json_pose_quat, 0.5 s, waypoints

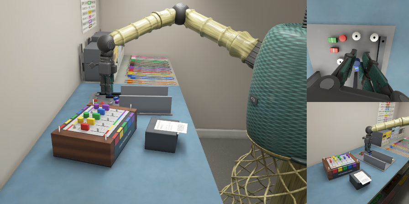R 795 -353 61, 0 1 -100, -31 -95 -1, 18. Base. Camera 708 902 511, -11 -92 -38, -99 10 4
{"arm": {"position": [0.795, -0.353, 0.061], "rotation": [0.003, -0.988, 0.155, -0.002], "gripper": 0.018}, "base": [0.000, 0.000, 0.000]}

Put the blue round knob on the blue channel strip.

{"arm": {"position": [0.805, -0.278, 0.144], "rotation": [0.000, -0.987, 0.160, -0.002], "gripper": 0.000}}
